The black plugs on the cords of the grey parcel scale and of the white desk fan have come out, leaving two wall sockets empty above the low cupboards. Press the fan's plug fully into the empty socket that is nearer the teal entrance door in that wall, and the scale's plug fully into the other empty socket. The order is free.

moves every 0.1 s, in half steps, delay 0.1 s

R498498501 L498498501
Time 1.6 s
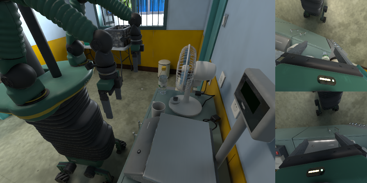C535 R467588356500600500518500598110e401479365 L492583445500600500518500598110e423481458

B500502498
B500506492
R498496501 B499511484
B499517475
B499523467
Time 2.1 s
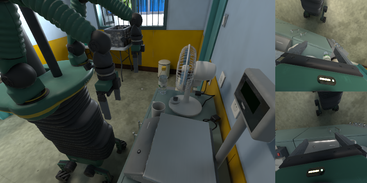C535 R465589355500600501521500598110e400479366 L493583443500600500521500598110e424481459

B499528460
B498533452
B498537445
B499541440
B500545435
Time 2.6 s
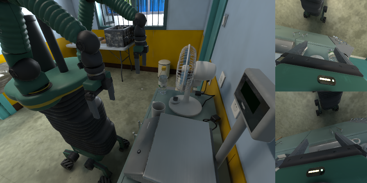C535 R455588356500600500538500592110e394479377 L499583438500600500538500592110e433481465

B499549429
B499551425
B499553422
L499496503 B500555420
B500557418
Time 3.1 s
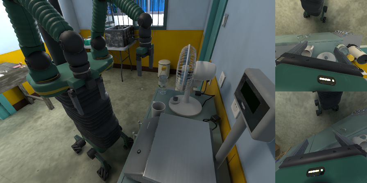C535 R441588360500600500562500578110e387479397 L505583427500600500562500578110e449481472

B500557417
B499557418
B499556419
B500554420
B500552423
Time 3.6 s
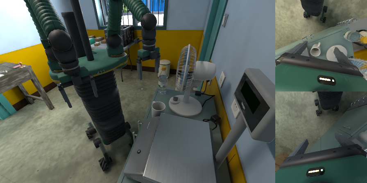C535 R428588369500600500581500558110e387479422 L508583415500600500582500558110e469481473

B499550427
B499548431
B499544436
B499540442
B499536449
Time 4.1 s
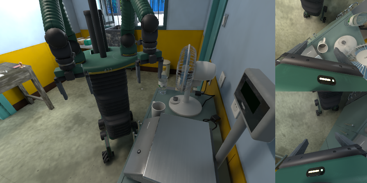C535 R418588381500600500595500532110e393479442 L508583402500600500595500532110e486481470

B499531455
B499525462
B499520470
B499515478
B499510487
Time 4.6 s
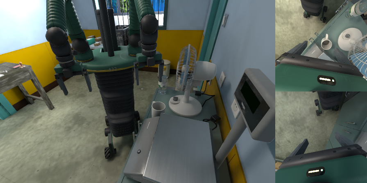C535 R415588388500600500598500518110e399479453 L507583396500600500598500517110e495481466

B500504495
hold
hold
hold
hold
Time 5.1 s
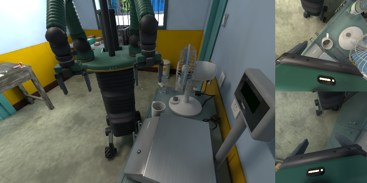C535 R414588389500600500599500516110e400479454 L506583395500600500599500516110e496481465

hold
hold
hold
hold
L511496526500506500460
L526494549500510500460
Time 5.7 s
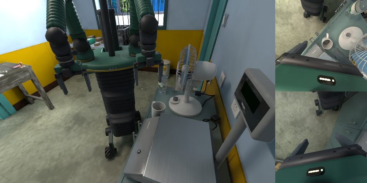C535 R414588389500600500599500516110e400479454 L506583395500600500599500516110e496481465

L538492566500514500460
L545492576500516500467
L550492584501518497500
L554494592503520496500
L559494598504522495500
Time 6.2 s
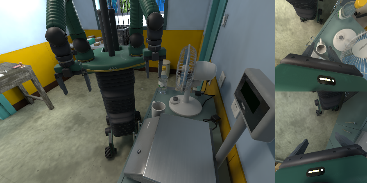C535 R414588389500600500599500516110e400479454 L516582411500600500600500503054e497476478

L563494600505522497500
L565494599506522494500
L565496597508522494500
L569498595510520493500
L573500595511520492500
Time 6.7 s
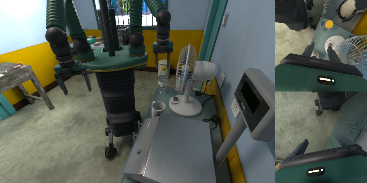C535 R414588389500600500599500516110e400479454 L532581437504600503598496483054e495473493

L575504594512520489500
L579506592514522488500
L583510587517524489500
L588514580519526490500
L592522571520530491500
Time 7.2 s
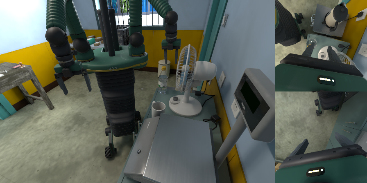C535 R414588389500600500599500516110e400479454 L552583460513599511593492463054e496473497

L595530563521534493500
L598542547520540496500
L598550531519546501500
L596558510515552508500
L589564489513558511500
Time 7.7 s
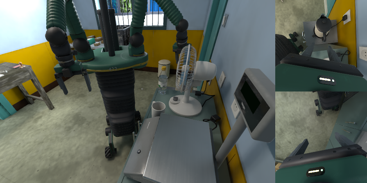C535 R414588389500600500599500516110e400479454 L576593474520595522575499434054e509476483

L578566463509566516500
L565562443504568520500
L546554425498568522500
L532548415492566523500
L521538412488560520500
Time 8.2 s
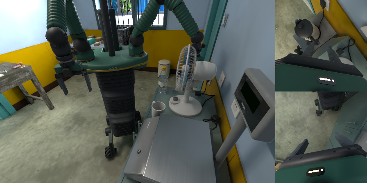C535 R414588389500600500599500516110e400479454 L595610464515597518527513405054e532489472

L514532416487554518500
L506528422488546516500
L503528430487540514500
L501528443488532511500
L498526458490524507500
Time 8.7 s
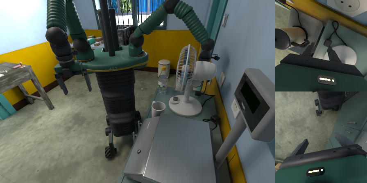C535 R414588389500600500599500516110e400479454 L599620443503600505480505402054e546501472

L497514477
L498504492496504500500
L499496498
hold
L498496501500500500500
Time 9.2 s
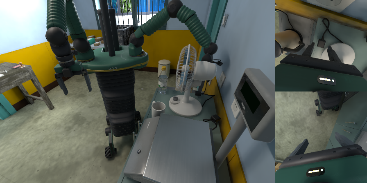C535 R414588389500600500599500516110e400479454 L599624437500600500469500405054e549505472

hold
hold
hold
L496496502
L495494503
L496492502
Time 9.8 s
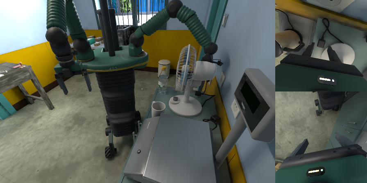C535 R414588389500600500599500516110e400479454 L599624437500600500469500405054e549505472

hold
hold
hold
L499522503499502498500e514516504
L502546504500506496500e524530503
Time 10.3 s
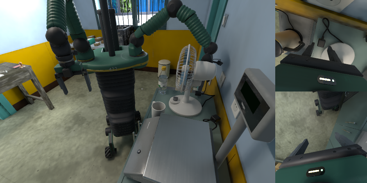C535 R414588389500600500599500516110e400479454 L599624437500600500469500405054e549505472

L501554502e523534497
L501544502e518530491
L498534501e511524492
L496524502e508518494
L496512502e504510495
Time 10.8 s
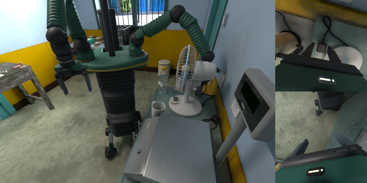C535 R414588389500600500599500516110e400479454 L599636437501600500466500406054e554512472

Le503504496
hold
L498496501500500500460
L498496501500500500460
L498496501500500500460
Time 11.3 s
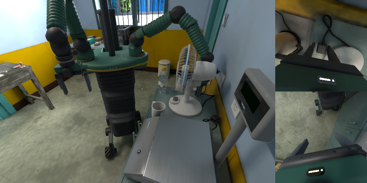C535 R414588389500600500599500516110e400479454 L599637437502600500466500406041e554513471

L499496503500500500464
hold
hold
hold
L502484499498484501500
L507472496495468503500
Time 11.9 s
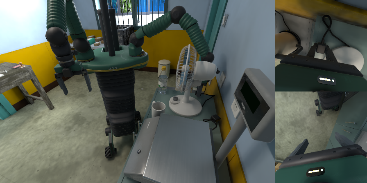C535 R414588389500600500599500516110e400479454 L599637437501600500466500406035e555513471

L512470493494456506500
L516478491494448506500
L518484491494440506500
L519486490494436506500
L517486489493432504500
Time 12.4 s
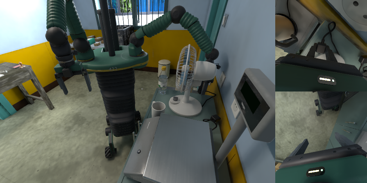C535 R414588389500600500599500516110e400479454 L603632435498600494513495401035e555513472

L517488489490428503500
L515490490489428501500
L516490491487428500500
L511490492485430497500
L511490494481430494500
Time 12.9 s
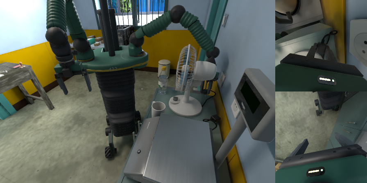C535 R414588389500600500599500516110e400479454 L607631432501599485565488425035e554512472

L507488496478432493500
L509486500476432493500
L513486502474432494500
L515486508474434494500
L520482512471436493500
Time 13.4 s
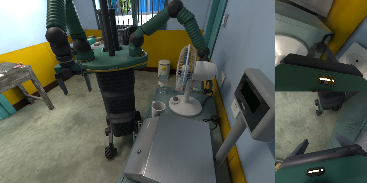C535 R414588389500600500599500516110e400479454 L611628430522593471596473488035e551506475

L523480517468436492500
L527478522465438494500
L527478524462440493500
L527474524458444486500
L524468523455448479500e537570646
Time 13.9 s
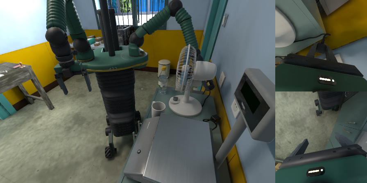C535 R414588389500600500599500516110e400479454 L618624435547581464583474549035e555505493

L520462521449456473500e534598648
L516458517446466468500e525618632
L506456511448476462500e516630607
L498458505451482460500
L492462502457488462500
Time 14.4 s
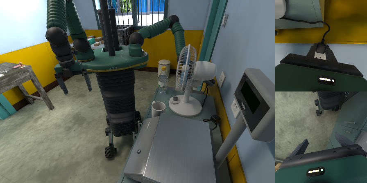C535 R414588389500600500599500516110e400479454 L621616440577547456555486582035e562528525

L489468501462492463500
L489472501469496467500
L489474501472498469500e492584518
L491476500477498474500e491570514
L493480499481500478500
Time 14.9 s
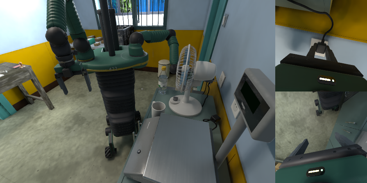C535 R414588389500600500599500516110e400479454 L620609440587511452548498588035e561554535

L496486500488500486500
hold
L498494501
hold
hold
L505488488499492498500
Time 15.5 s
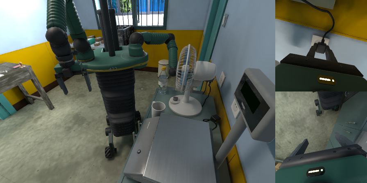C535 R414588389500600500599500516110e400479454 L619608440588500452548500588035e560561535

L510482476498482496500
L511484474499478498500
L508488482499480498500
L507490492499488498500
L505494497
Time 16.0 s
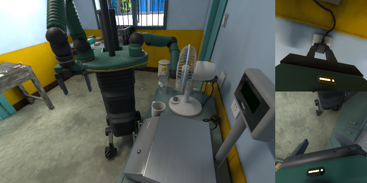C535 R414588389500600500599500516110e400479454 L622605434594499465535500594035e563566527

L508494498
L508494498
L510494497
L511494494499500498500
L507494496
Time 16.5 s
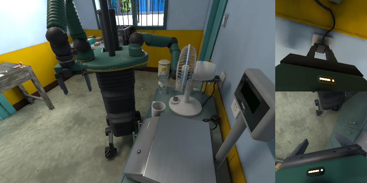C535 R414588389500600500599500516110e400479454 L624605434594499466534501594035e564567525

hold
L505494497
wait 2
L513494495
L520494491e501502497
L524494489e502502495
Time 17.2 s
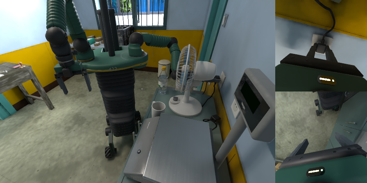C535 R414588389500600500599500516110e401479454 L625605434594499467533501594035e564567524

L524494489e502502495
L528494489e502500492
L530494488e504496491
L524494489
hold
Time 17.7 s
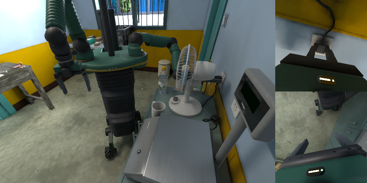C535 R413588389500600500599500516110e400479454 L627605433594499466534501594035e564567523

hold
hold
L515494494
L505494497
L497494499
L494494501
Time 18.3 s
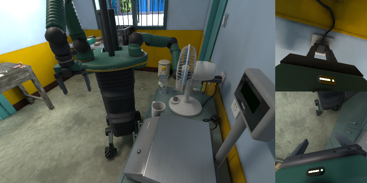C535 R414588389500600500599500516110e401479454 L627605433594499466534501594035e564567523

L494494501
hold
hold
L494494501499500498519
hold
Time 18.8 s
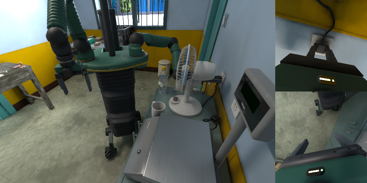C535 R415588389500600500599500516110e401479454 L627605433594499466534501594035e564567524

hold
L493496504
L483496511503502501500
L472494520505504502500
L469488535513508507500e488462545
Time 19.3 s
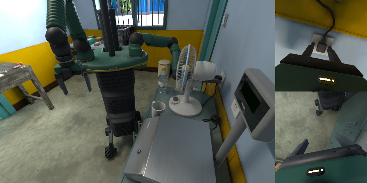C535 R414588389500600500599500516110e400479454 L625605433594499466534500594054e564566524

L475478547522512511500
L491462555534512516500
L504450554543510518500
L507438544546502518500
L505432531544494519500e466340479
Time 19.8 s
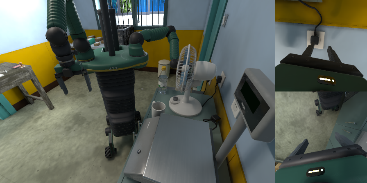C535 R414588389500600500599500516110e400479454 L622599445590518460543483589054e559543537

L502428521541488517500e463352456
L499426519536484517500e456364444
L498420517531480515500e448376437
L494414514524478515500e439390437
L489406513516474514500e433404443
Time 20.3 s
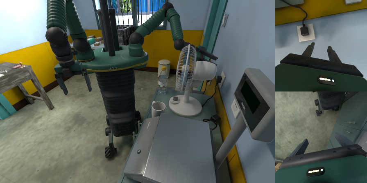C535 R414588389500600500599500516110e400479454 L623581452588542480539459583054e549506527

L483400511510472515500e432420450
L475400504503472514500e435438460
L472404499500476513500e445454468
L469414494499480514500e458468477
L468424492500484516500e471478484
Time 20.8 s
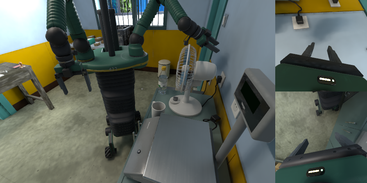C535 R414588389500600500599500516110e400479454 L619560453585553501526456586054e532486516

L471436493502488517500
L476450493504492516500
L486470494503496510500
hold
L496494502501498502500
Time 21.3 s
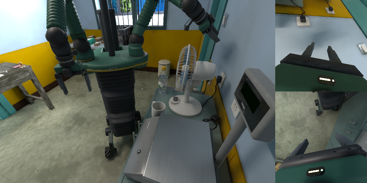C535 R414588389500600500599500516110e400479454 L612544451576564511523458588054e527483513

hold
hold
hold
L499496503 B504499497
B515496489
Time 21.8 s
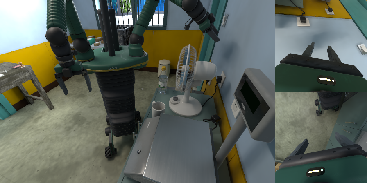C535 R414588389500600500599500516110e400479454 L612543451575565512523458588054e527483512

B529492479
B542489470
B550486464
B553485461
B551486463
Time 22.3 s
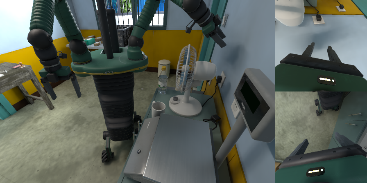C535 R402588374500600500600500507110e394479440 L605544419576565505530458586054e525483487

B543489469
B531492477
B516496488
hold
hold
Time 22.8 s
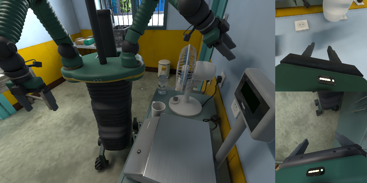C535 R386589357500600501600500497110e385479425 L591543381576565498538457582054e521483458

hold
hold
hold
hold
hold
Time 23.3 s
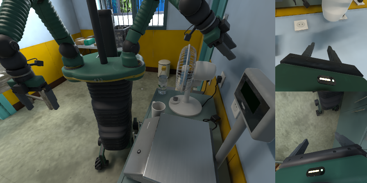C535 R387588358500600500600500497110e385479425 L593544382576565497539458582054e521483458

hold
L497496504
hold
L491498496496498500492
L474498485483494502500
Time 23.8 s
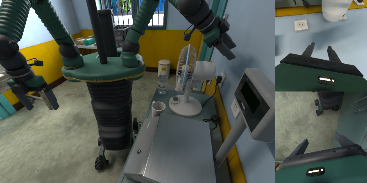C535 R387588358500600500600500497110e385479425 L592543382576565497539458582054e521483458

L452502469468490504500
L438506456457488505500
L435512446454488507500
L437524434449490507500
L441534423447494508500
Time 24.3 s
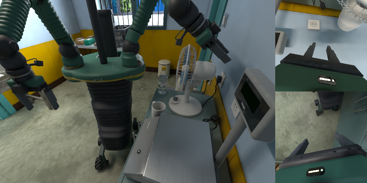C535 R387588358500600500600500497110e385479425 L581545373575565485532484594046e518482458

L448544416447502508500
L456550414450512509500
L459556415452522512500
L459558420455532517500e582554508
L462562425459544524500
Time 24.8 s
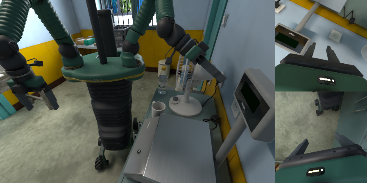C535 R386588358500600500600500497110e385479425 L569558351568557455535529589046e523484452

L470562436469550528500
L490562456487550527500
L508560473503544526500
L516556491511534524500
L518544504512522518500
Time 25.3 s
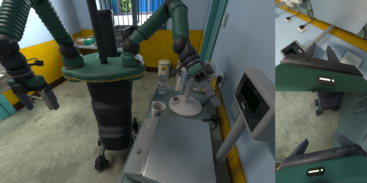C535 R387588358500600500600500497110e385479425 L564575336530558425553555564046e542500457

L522526511510512515500
L525516516509506513500
L529522528515500515500
L534544543523496522500
L545556558531486524500
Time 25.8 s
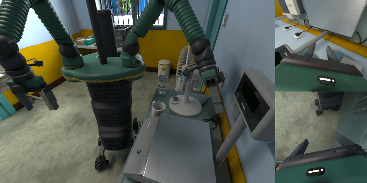C535 R386588358500600500600500497110e385479425 L570585339512569429552557564046e527488438

L549564567537476523500
L549566571540466519500
L549566574542458514500
L548564572542454511500
L545562571540452508500
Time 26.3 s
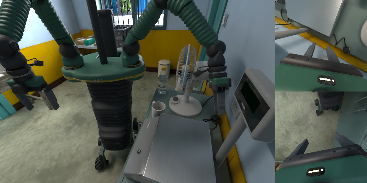C535 R387588358500600500600500497110e385479425 L582601355509589456523541588046e525493421

L543558568538452503500
L540554562536456499500
L535550556532460496500
L528546548528466497500
L523544540520472496500
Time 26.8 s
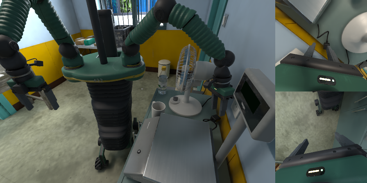C535 R387588358500600500600500497110e385479425 L593616371516598492484511598046e523504404

L518536529516480496500
L508520519
hold
hold
hold
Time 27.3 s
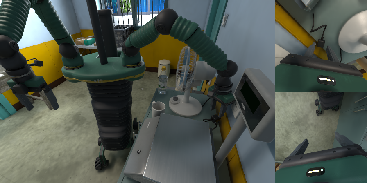C535 R387588358500600500600500497110e385479425 L597623377518598506470500595046e524513397

L501522502501510497504
L503546505502518495500
L506552506501516497500
L507542505
L506532503
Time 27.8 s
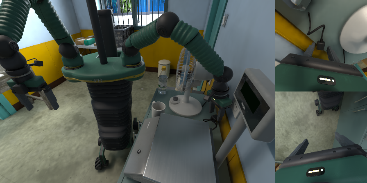C535 R387588358500600500600500497110e385479425 L598631377520598505479499598050e526516396

L502524504
L502512504
L499502503
hold
L498494501499500498460
